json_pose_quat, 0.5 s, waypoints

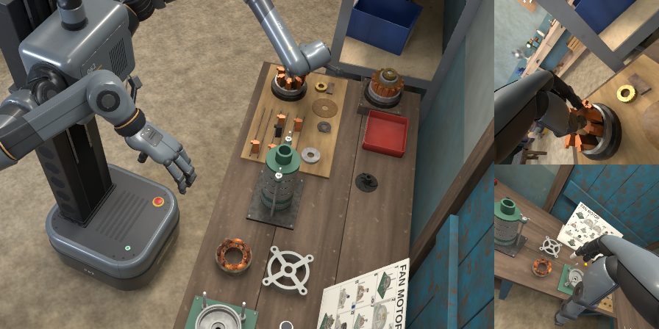R 478 -288 1184, 0 0 -100, 100 0 0, 96, tips 17 -13 122, 29 106 123, 6 107 125, -18 107 121. L 570 423 917, -24 5 -97, 28 -95 -12, 1, tips 17 -33 124, 24 -56 125, 6 -45 63, -14 -42 56. Base. Camera 879 -875 2143, -21 56 -80, 91 41 5
{"right": {"position": [0.478, -0.288, 1.184], "rotation": [0.000, -0.707, -0.707, 0.000], "gripper": 0.096, "thumb": [0.017, -0.013, 0.122], "index": [0.029, 0.106, 0.123], "middle": [0.006, 0.107, 0.125], "ring": [-0.018, 0.107, 0.121]}, "left": {"position": [0.570, 0.423, 0.917], "rotation": [0.043, -0.982, -0.145, 0.113], "gripper": 0.001, "thumb": [0.017, -0.033, 0.124], "index": [0.024, -0.056, 0.125], "middle": [0.006, -0.045, 0.063], "ring": [-0.014, -0.042, 0.056]}, "base": [0.000, 0.000, 0.000]}

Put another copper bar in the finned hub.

{"left": {"position": [0.564, 0.423, 0.906], "rotation": [0.042, -0.982, -0.144, 0.112], "thumb": [0.020, -0.042, 0.121], "index": [0.023, -0.047, 0.122], "ring": [-0.013, -0.042, 0.056]}}
